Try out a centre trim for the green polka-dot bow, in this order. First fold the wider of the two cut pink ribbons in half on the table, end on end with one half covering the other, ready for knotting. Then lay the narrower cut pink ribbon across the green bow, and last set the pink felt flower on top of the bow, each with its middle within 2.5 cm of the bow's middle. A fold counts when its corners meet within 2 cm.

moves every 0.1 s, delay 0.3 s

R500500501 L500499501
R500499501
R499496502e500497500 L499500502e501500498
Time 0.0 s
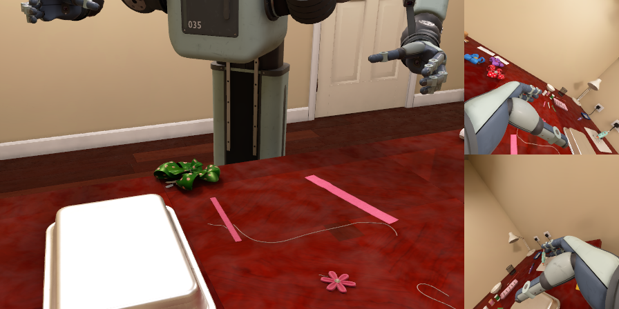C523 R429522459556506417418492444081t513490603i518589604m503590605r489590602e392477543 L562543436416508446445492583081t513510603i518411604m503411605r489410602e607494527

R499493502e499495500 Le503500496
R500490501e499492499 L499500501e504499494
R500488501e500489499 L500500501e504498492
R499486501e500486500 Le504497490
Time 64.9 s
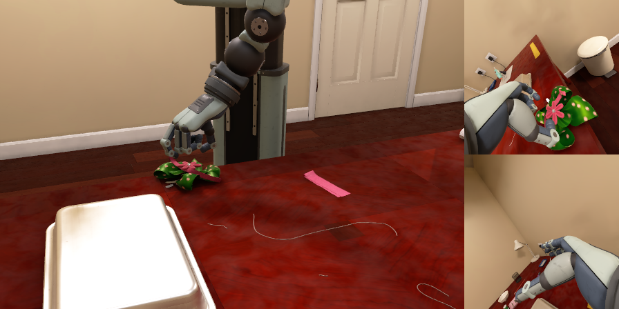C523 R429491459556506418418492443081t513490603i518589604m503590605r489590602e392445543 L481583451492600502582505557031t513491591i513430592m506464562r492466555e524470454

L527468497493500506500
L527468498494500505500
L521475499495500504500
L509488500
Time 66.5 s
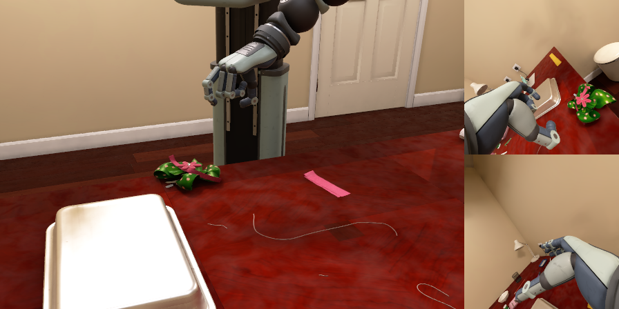C523 R429491459556506417418492443081t513490603i518589604m503590605r489590602e392445543 L496563449480597489580523555032t513491591i513430593m506464562r492466555e550460457

hold
hold
hold
hold
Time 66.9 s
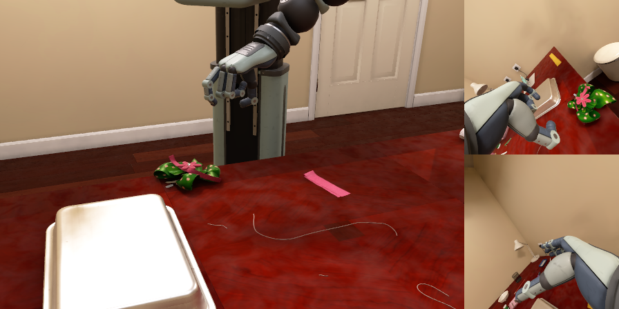C523 R429491459556506418418492443081t513490603i518589604m503590605r489590602e392445543 L496563449480597489580523555032t513491591i513430593m506464562r492466555e550460457

done
